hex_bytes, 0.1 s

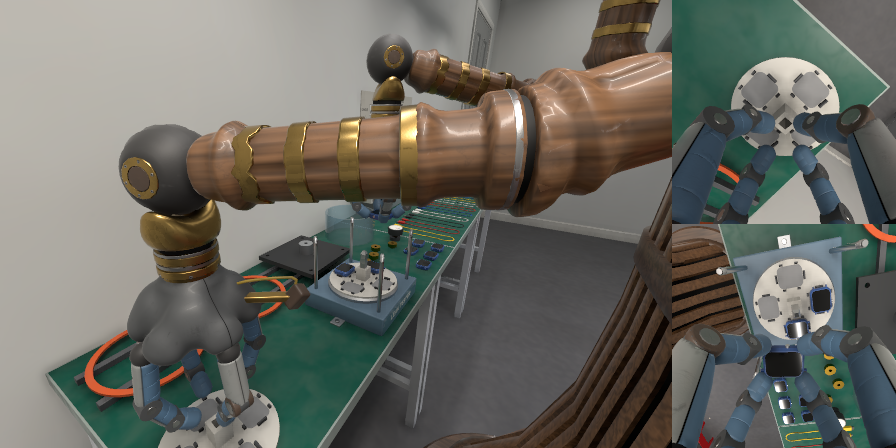R 97 191 613, 1 100 0, -4 0 100, 43, tips 0 -32 178, 32 0 178, 0 31 178, -32 0 178. L -149 333 280, 0 100 0, 75 0 -66, 34, tips 0 27 179, 27 0 179, 0 -27 179, -27 0 179. Camera 1205, 0 34 94, 100 -1 0

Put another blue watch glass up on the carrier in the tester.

8D777A8CD800801761DA28008008008008008008008008008008008007FA803802800800800D26800800800800800800800800800800800800
